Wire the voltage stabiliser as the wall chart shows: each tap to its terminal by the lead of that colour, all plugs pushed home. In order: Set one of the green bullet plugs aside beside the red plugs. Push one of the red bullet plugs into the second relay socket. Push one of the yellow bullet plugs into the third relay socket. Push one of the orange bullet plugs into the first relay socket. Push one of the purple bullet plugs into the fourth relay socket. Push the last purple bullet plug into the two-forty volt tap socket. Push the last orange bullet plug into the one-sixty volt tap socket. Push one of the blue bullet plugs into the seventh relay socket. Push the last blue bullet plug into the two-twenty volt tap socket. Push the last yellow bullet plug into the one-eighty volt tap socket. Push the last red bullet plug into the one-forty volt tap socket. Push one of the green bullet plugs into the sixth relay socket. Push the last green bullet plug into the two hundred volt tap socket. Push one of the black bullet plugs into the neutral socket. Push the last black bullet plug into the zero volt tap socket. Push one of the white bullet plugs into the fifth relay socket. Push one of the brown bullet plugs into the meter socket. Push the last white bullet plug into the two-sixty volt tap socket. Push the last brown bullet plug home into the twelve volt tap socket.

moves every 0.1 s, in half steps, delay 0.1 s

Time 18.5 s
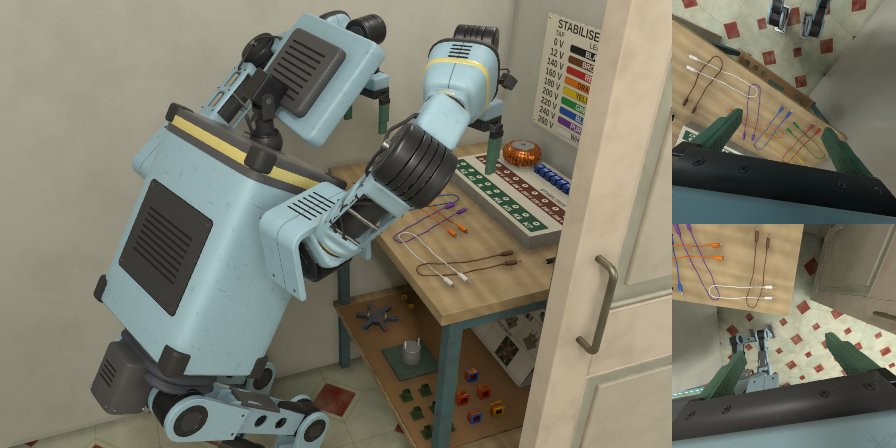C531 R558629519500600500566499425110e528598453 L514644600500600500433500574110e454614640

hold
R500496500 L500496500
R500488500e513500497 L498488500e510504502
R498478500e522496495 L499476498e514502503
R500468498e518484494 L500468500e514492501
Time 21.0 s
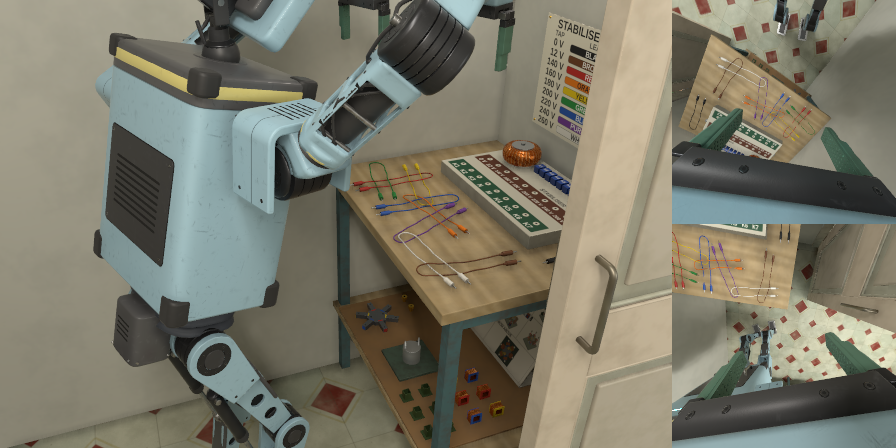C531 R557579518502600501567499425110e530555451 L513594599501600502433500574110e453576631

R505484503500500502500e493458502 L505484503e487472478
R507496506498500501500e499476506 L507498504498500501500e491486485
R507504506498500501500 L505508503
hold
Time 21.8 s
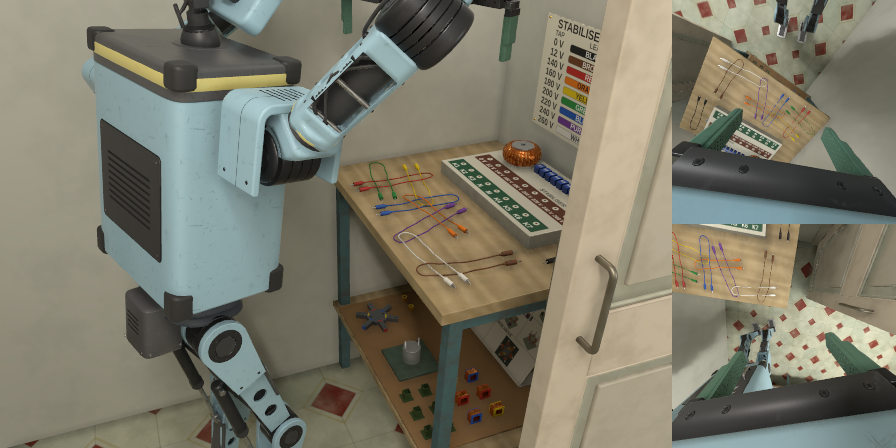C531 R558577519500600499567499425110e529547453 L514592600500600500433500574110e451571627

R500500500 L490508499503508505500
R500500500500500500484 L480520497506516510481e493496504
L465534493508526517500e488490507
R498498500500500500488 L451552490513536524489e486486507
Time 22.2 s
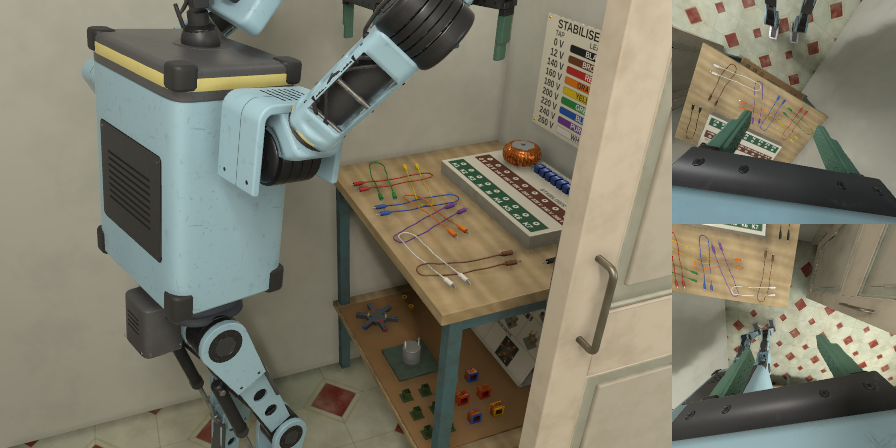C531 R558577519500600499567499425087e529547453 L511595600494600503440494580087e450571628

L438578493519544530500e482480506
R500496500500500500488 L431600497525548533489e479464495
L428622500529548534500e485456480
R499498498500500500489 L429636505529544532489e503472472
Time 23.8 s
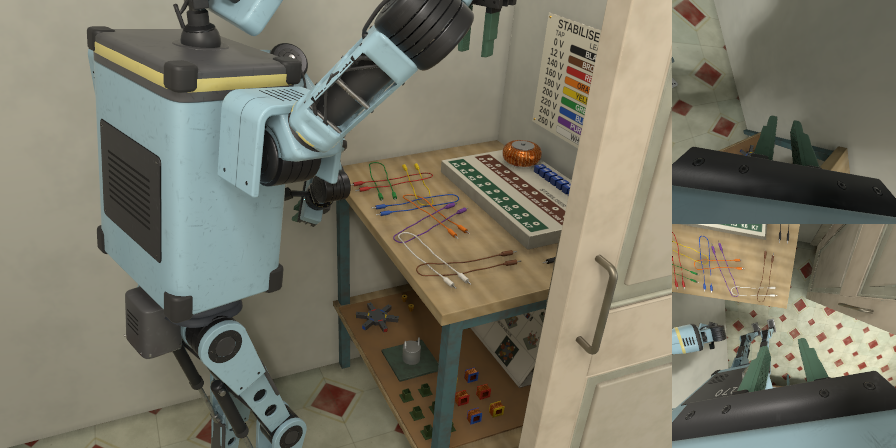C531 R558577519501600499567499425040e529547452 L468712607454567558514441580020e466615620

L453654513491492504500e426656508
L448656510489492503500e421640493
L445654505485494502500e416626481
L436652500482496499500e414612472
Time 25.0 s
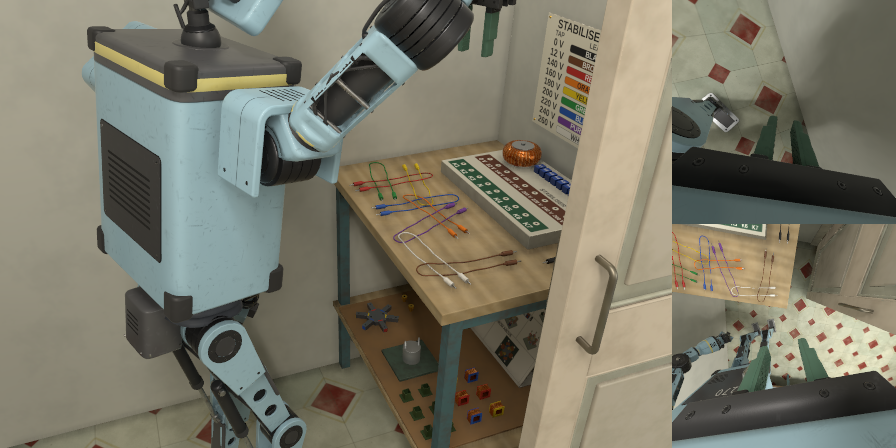C531 R558577519501600499567499425040e529547452 L414798599462590521520485597020e415679613

L396528453470522486500e412506513
L419514463478518488500
L445508474485512492500
L465504483491506496500
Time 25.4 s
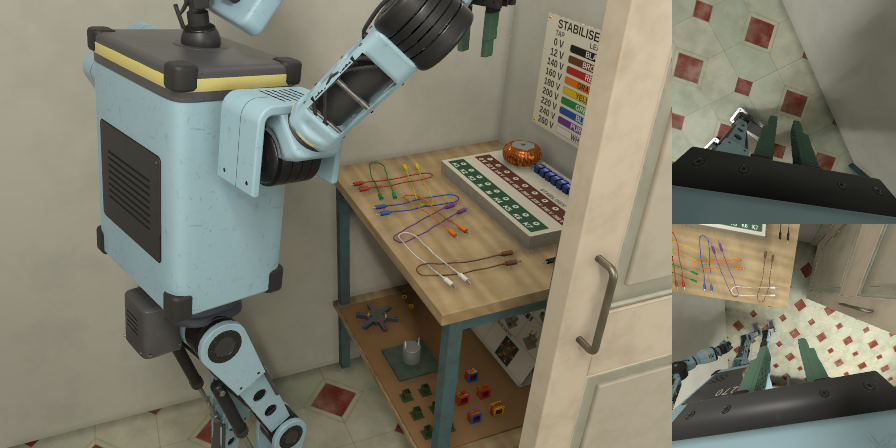C531 R558577519501600499567499425040e529547453 L394803589473596508534502594020e396681615

hold
L496500499
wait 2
B501499502
B504497511
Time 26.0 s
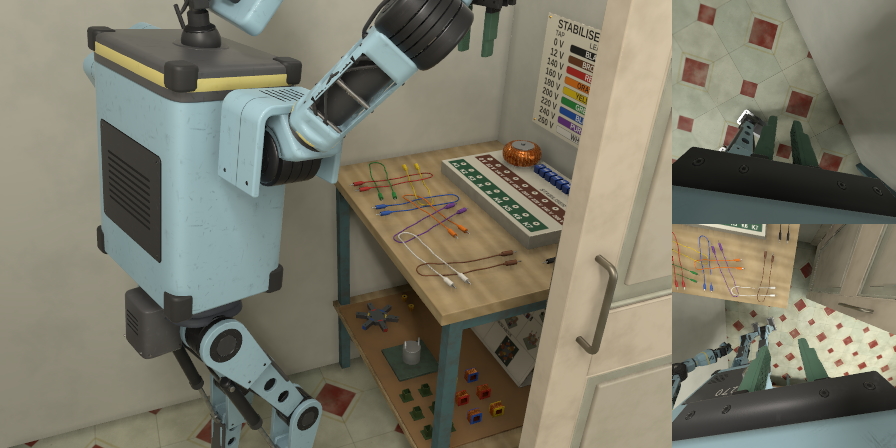C531 R558577519501600499567499425040e529547453 L391804587474596506535504594020e393681615

B509495525
B515492540
B520489552
B524486562
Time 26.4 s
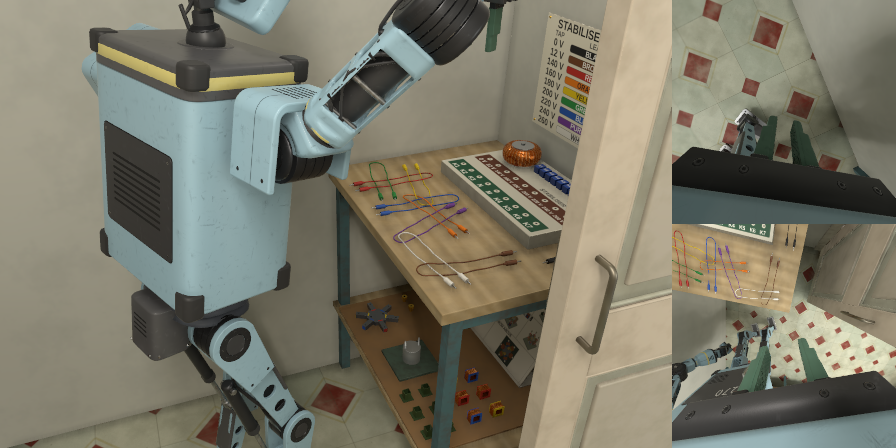C531 R562577528501600499571499430040e538547460 L391804585474597504529504596020e391681613

B526485569
B528485572
B528485573
B527485570
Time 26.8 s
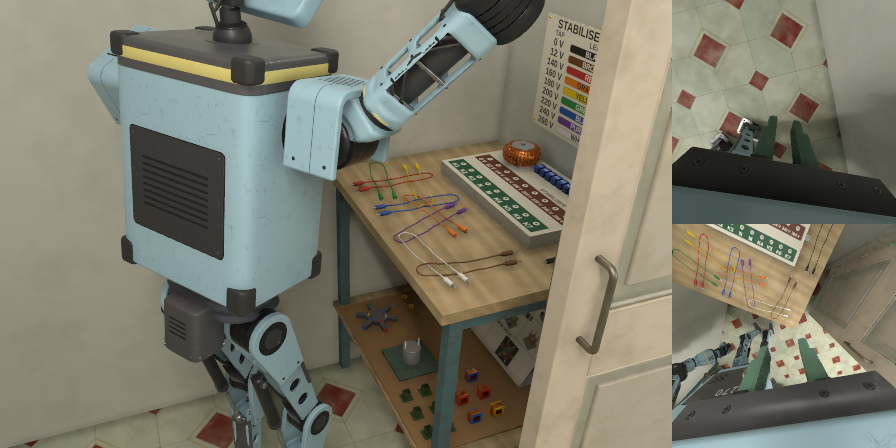C531 R572577557501600499584499446040e561547485 L393803578474596499509504600020e388681606

B524487563
B520489554
B516491543
B511494529
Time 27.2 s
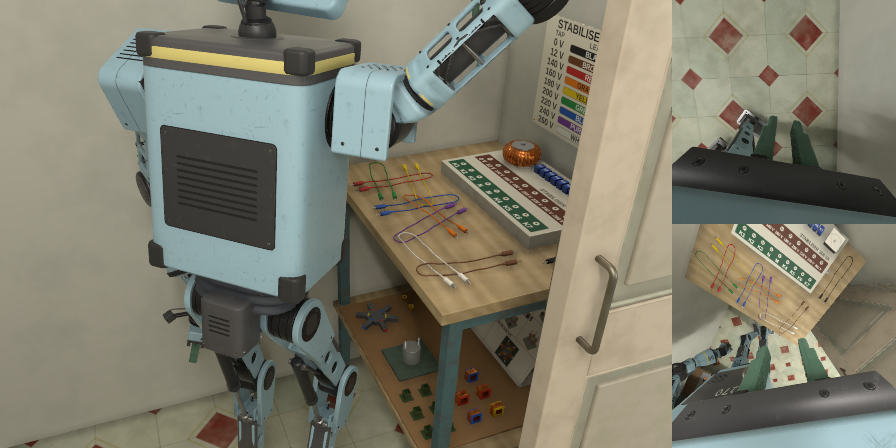C531 R576577586501600499593499463040e579547513 L395803573474596494490504599020e385681599

B505497514
hold
R497498495
hold
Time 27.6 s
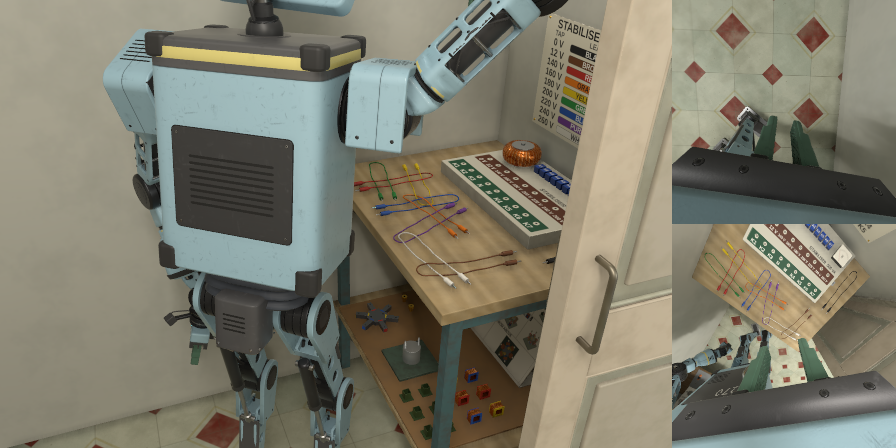C531 R575577595501600499595499468040e582547522 L396804571475596492484504599020e385681596

hold
hold
hold
hold
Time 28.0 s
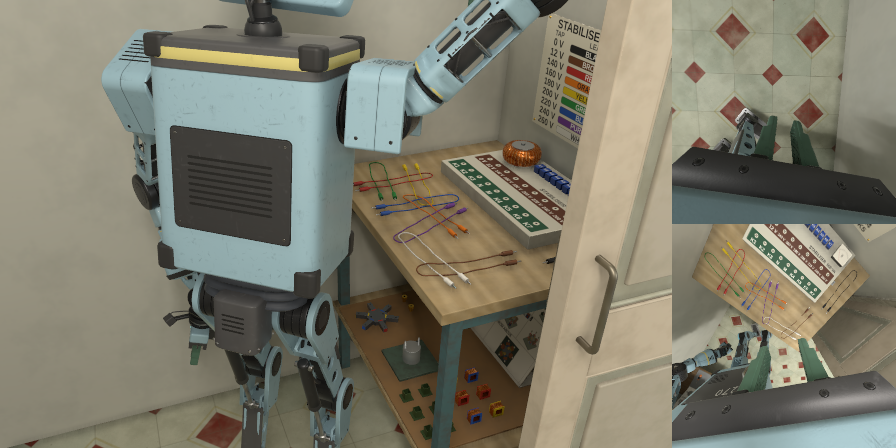C531 R575577595501600500595499468040e582547522 L396804571475596492484504599020e384681596

R500508494504500501500
R499518489507500504500
R497532481513500507500
R494546474518502511500
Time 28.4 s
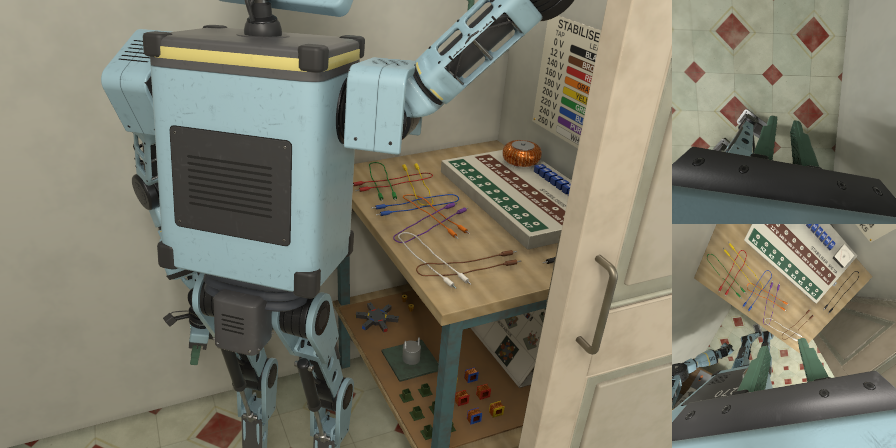C531 R575579593500600502595501468040e584549519 L396804571475596492484504599020e385681596

R492562465525504517500
R489574460528504519500
R487580462528504519500
R486578467524504520500e549652453
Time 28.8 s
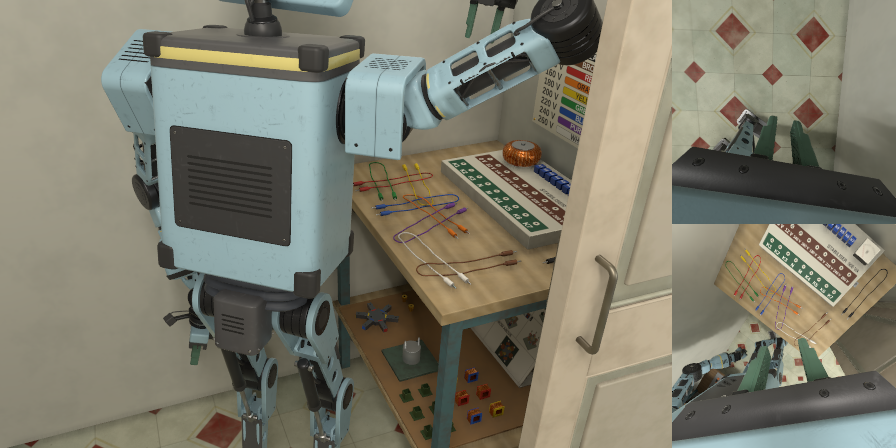C531 R574591586489598519593517467040e595567505 L396804571475596492484504599020e385681596

R484572475520504519500e541664484
R484566483516502517500
R482566489514502518500
R480574491512502519500e495672536
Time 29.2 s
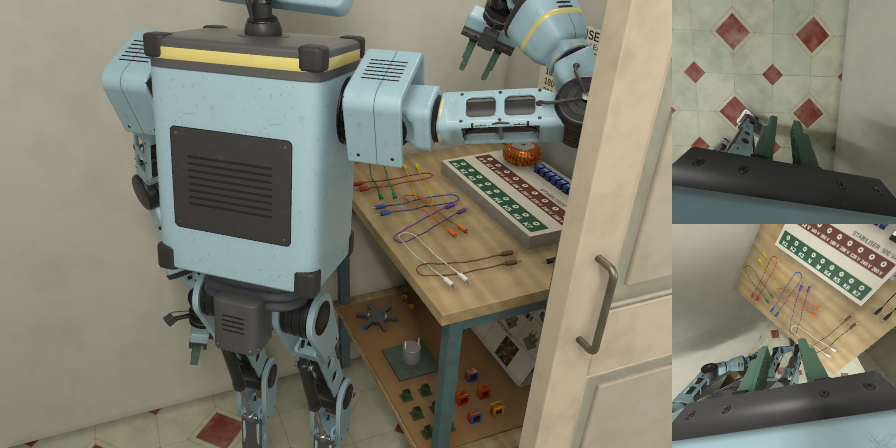C531 R571607580477591535589535469040e604603502 L396804571475596492484504599020e385681596

R473588499509500523500e475644510
R466602514504496526500e464622495
R461602531496490524500
R458594551489484520500
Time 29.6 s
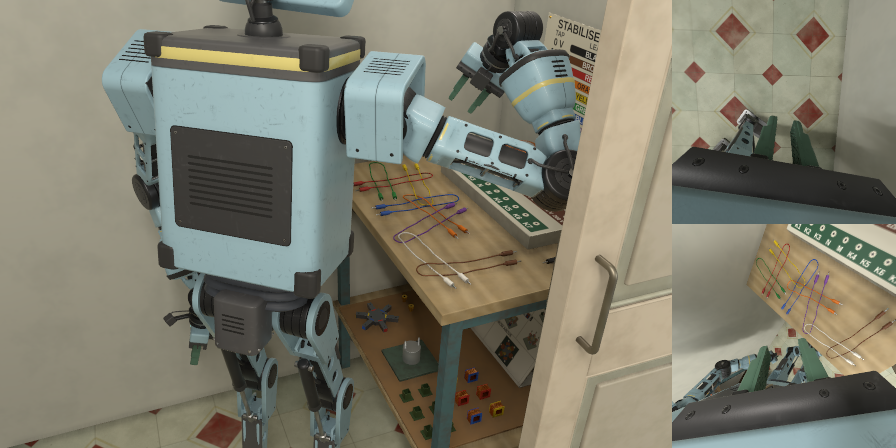C531 R565625581462583541581551472040e600635506 L396803571475596492484504599020e384681597

R464570555486484513500
R472548545488486505500
R482530532491488502500
R487522528491490502500
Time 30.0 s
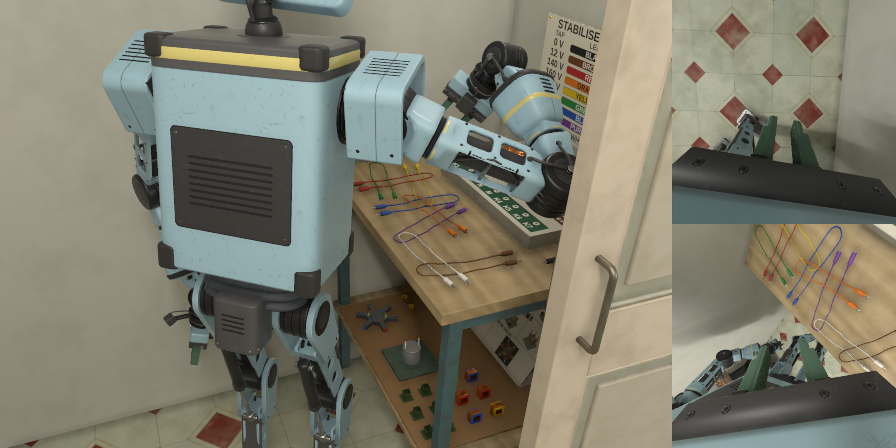C531 R557641591449581529578557476040e601635510 L396804571475596492484504599020e384681597

R485524535489490501500
R478530546487488501500
R472540563482482498500
R463550579475474494500
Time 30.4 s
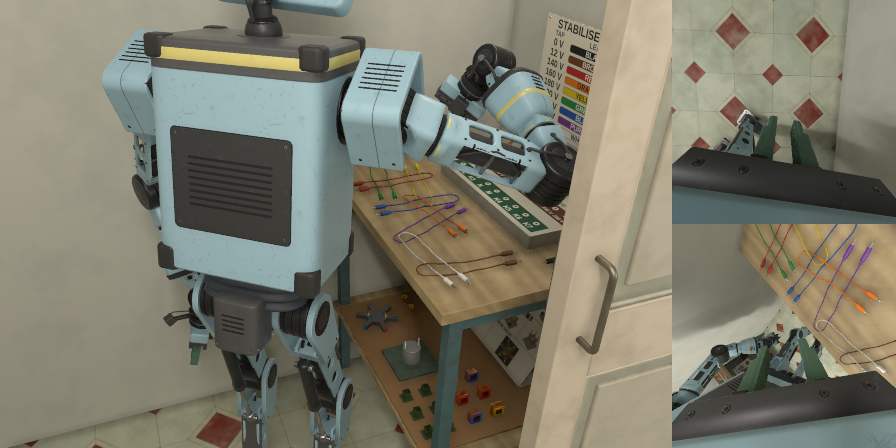C531 R554647598446582518580557478040e602637522 L396804571475596492484504599020e384681597

R459556591472472489500
R459558591473472485500
R460560587476474480500e446484631
R462568583480476472500e455454614
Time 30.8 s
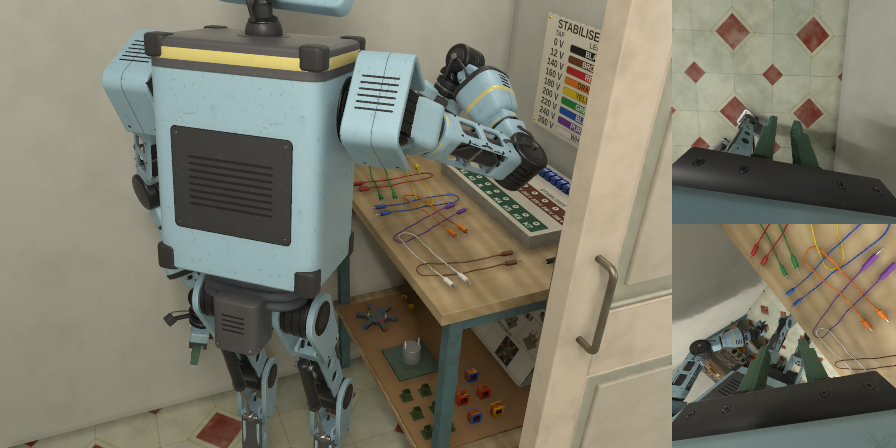C531 R546659617451587491587547484040e591644555 L396804571475596492484504599020e384681597

R466580576490478467500e461442597
R469596564499480463500e464452578
R474602545511482464500e467480547
R479600526525484467500
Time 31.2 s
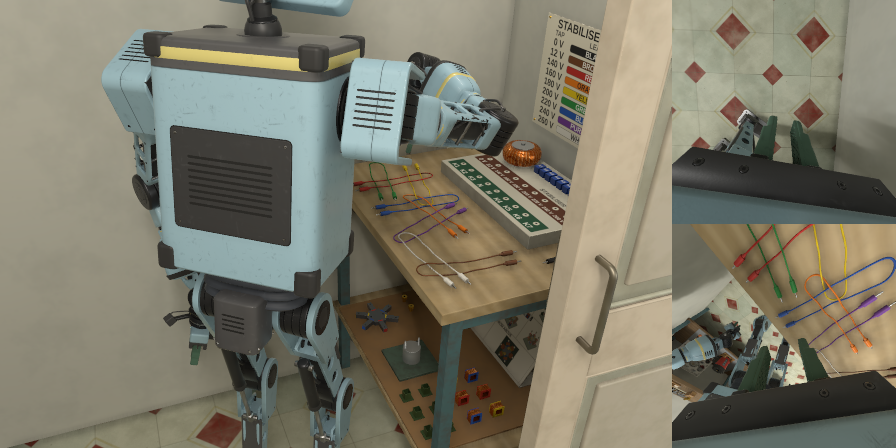C531 R537676633475594476597525496040e582634577 L396804571475596492484504599020e385681596

R485588509529488474500
R489574495527490482500
R492554492523492489500
R495536495518494494500
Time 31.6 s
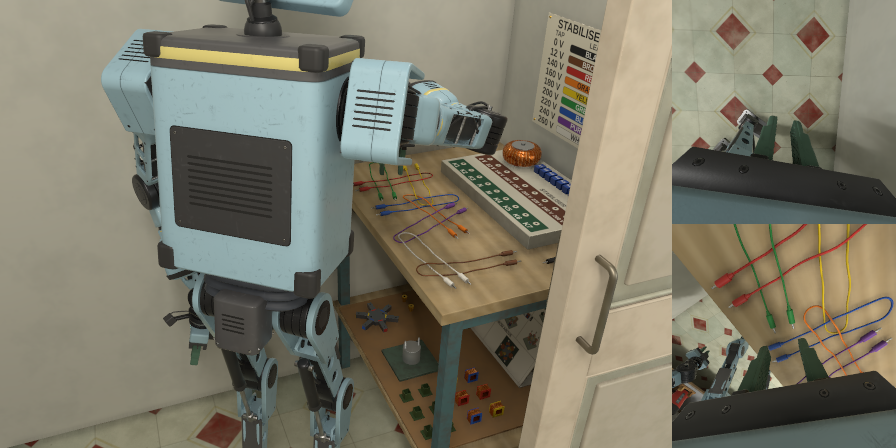C531 R534695636497600491600504509040e579638577 L396804571475596492484504599020e385681596

R499520498511498497500
R499508498
hold
hold
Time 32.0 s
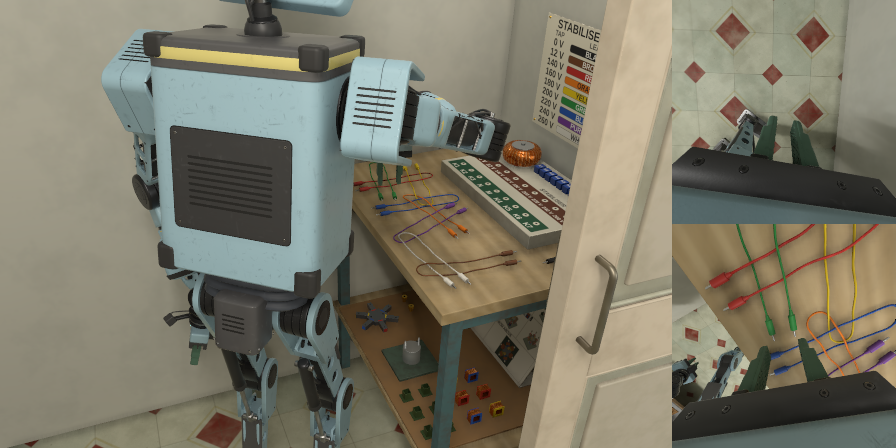C531 R533700635500600500599500511040e580640575 L396804571475596492484504599020e385681596

hold
R505506505500500500496
R510512511
R514520518500504500496
R517526523500504500496
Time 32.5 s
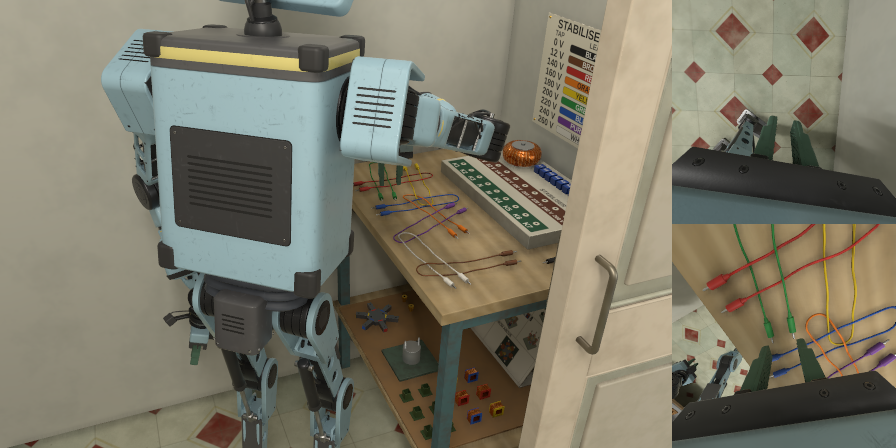C531 R534701636500600500599500511036e580641575 L396804571475596492484504599020e385681596

R515532522500504500500
R512534517500504500496
R508536510
R503536503500500500496
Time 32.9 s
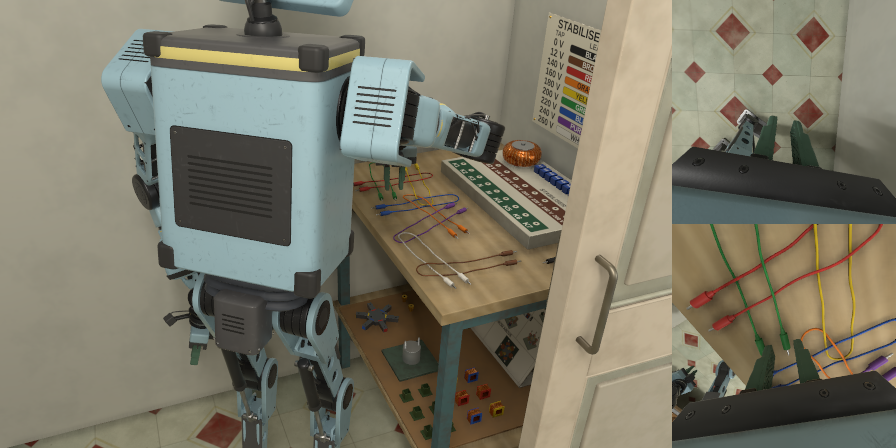C531 R537707641500600500600500508028e577642576 L396804571475596492484504599020e385681596

R500528498
R500516500
R500506500
hold
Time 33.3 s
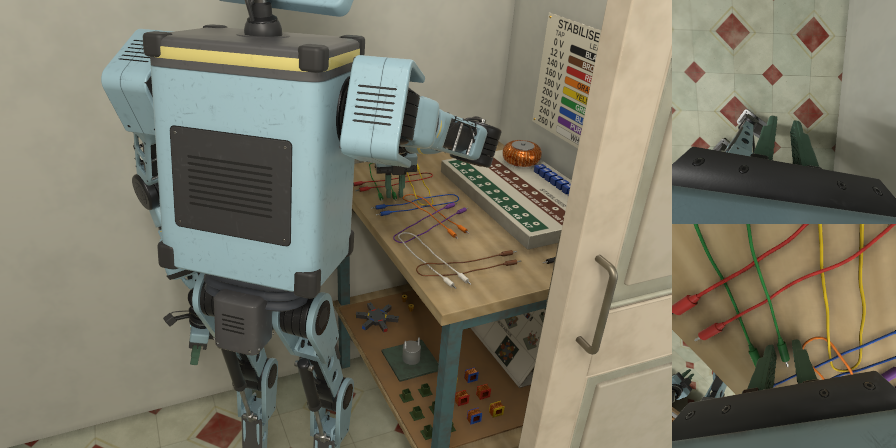C531 R538713641500600500600500508024e576645576 L396804571475596492484504599020e385681596

hold
R500500500500500500496
hold
R500500502500500500496
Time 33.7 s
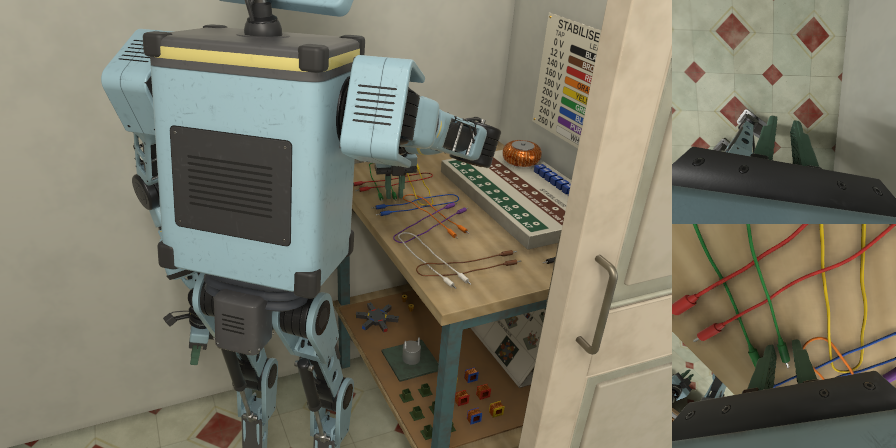C531 R538714641500600500600500508021e576645576 L396804571475596492484504599020e385681596

R500500502500500500496
R500500500500500500496
R500500500500500500496
R500500500500500500496
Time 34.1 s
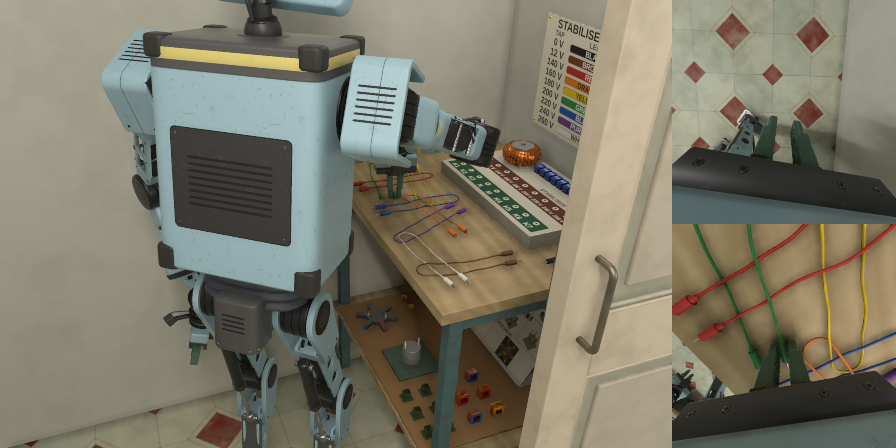C531 R538714641500600500600500508013e576645576 L396804571475596492484504599020e385681596

hold
R500500500500500500497
hold
hold
R500490500
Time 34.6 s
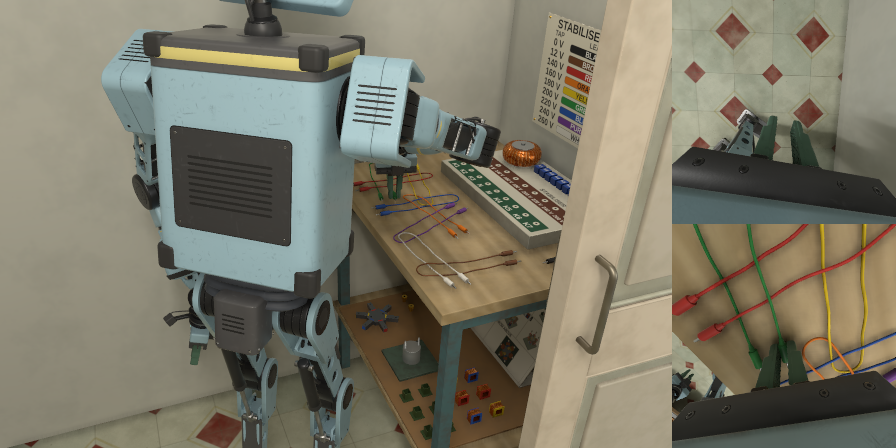C531 R538714641500600500600500508011e576645576 L396804571475596492484504599020e385681596

R500480502
R494462509500504500500
R485452517500510500500
R464450536500520500500
